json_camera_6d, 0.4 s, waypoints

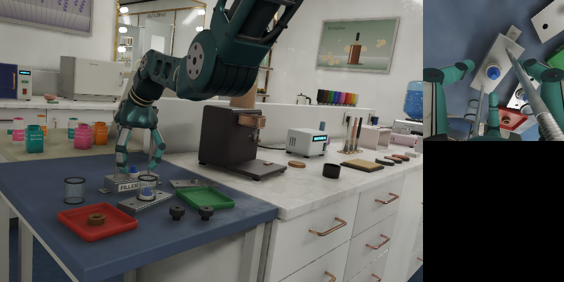R -189 54 818, -11 98 18, 70 20 -69, 70, tips 0 -43 152, 37 21 152, -37 22 152. Camera 1160, 11 -98 -18
{"arm": {"position": [-0.189, 0.054, 0.818], "rotation": [0.709, -0.049, 0.703, 0.697, 0.200, -0.689], "gripper": 0.070, "thumb": [0.000, -0.043, 0.152], "index": [0.037, 0.021, 0.152], "middle": [-0.037, 0.022, 0.152]}}

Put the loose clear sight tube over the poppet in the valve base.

{"arm": {"position": [-0.197, 0.026, 0.793], "rotation": [0.685, -0.056, 0.727, 0.721, 0.200, -0.664], "gripper": 0.070, "thumb": [0.000, -0.043, 0.152], "index": [0.037, 0.021, 0.152], "middle": [-0.039, 0.022, 0.152]}}
